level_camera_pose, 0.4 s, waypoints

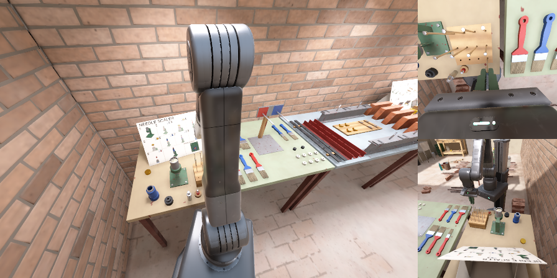R 38 585 485, 1 100 2, 97 -2 25, 5. Base. Camera 768, 0 66 75, 100 0 0
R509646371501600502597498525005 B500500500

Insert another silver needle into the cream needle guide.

R504610372501600501597499525000
